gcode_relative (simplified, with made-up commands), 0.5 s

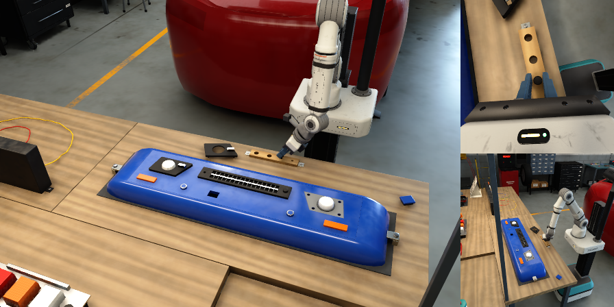R 397 -87 40, -8 -55 -83, -99 14 0, 21. Base. Camera 1667 212 1060, -73 -30 -62, -36 93 -2

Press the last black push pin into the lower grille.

G91 G1 X-0.7 Y-0.5 Z9.8 A0.0 B0.0 C0.0 S7.2
